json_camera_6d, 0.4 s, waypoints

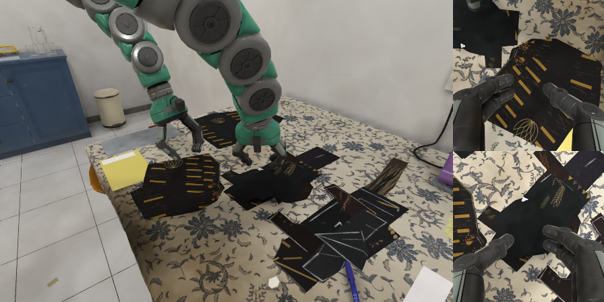R 84 23 609, 16 57 81, 98 -2 -19, 41, tips 0 -30 145, 12 28 147, -12 29 147. L -106 1 653, 35 91 23, -77 42 -48, 41, tips 0 29 146, 12 -28 146, -12 -28 146. Camera 1180, -1 -86 -52
{"right": {"position": [0.084, 0.023, 0.609], "rotation": [0.093, -0.822, 0.562, 0.982, -0.018, -0.188], "gripper": 0.041, "thumb": [0.000, -0.030, 0.145], "index": [0.012, 0.028, 0.147], "middle": [-0.012, 0.029, 0.147]}, "left": {"position": [-0.106, 0.001, 0.653], "rotation": [0.538, 0.009, -0.843, -0.766, 0.422, -0.485], "gripper": 0.041, "thumb": [0.000, 0.029, 0.146], "index": [0.012, -0.028, 0.146], "middle": [-0.012, -0.028, 0.146]}}

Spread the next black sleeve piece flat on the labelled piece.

{"right": {"position": [-0.052, 0.021, 0.642], "rotation": [0.077, -0.846, 0.528, 0.983, -0.025, -0.183], "gripper": 0.042, "thumb": [0.000, -0.029, 0.146], "index": [0.012, 0.029, 0.147], "middle": [-0.012, 0.029, 0.147]}, "left": {"position": [-0.194, 0.010, 0.663], "rotation": [0.399, 0.023, -0.917, -0.861, 0.352, -0.366], "gripper": 0.041, "thumb": [0.000, 0.029, 0.145], "index": [0.012, -0.029, 0.146], "middle": [-0.012, -0.029, 0.146]}}
